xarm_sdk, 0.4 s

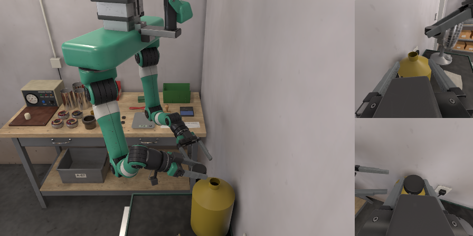R 403 -249 356, 74 49 -47, 55 -83 0, 51. L 376 -138 299, 71 -65 -27, -67 -74 0, 80. Base. Camera 533 -895 1002, -27 80 -54, 95 33 1
right.set_servo_cartesian([403.2, -248.5, 356.3, 179.9, -62.0, 33.7])
right.set_gripper_position(542)
left.set_servo_cartesian([376.2, -138.1, 298.9, 179.5, -74.2, -41.6])
left.set_gripper_position(850)
base.move(0.0, 0.0, 0.0)

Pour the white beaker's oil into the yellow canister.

right.set_servo_cartesian([365.1, -243.2, 328.0, 179.9, -61.9, 18.3])
right.set_gripper_position(439)
left.set_servo_cartesian([376.2, -137.8, 298.7, 179.6, -74.2, -41.6])
base.move(-0.1, -0.1, 0.0)
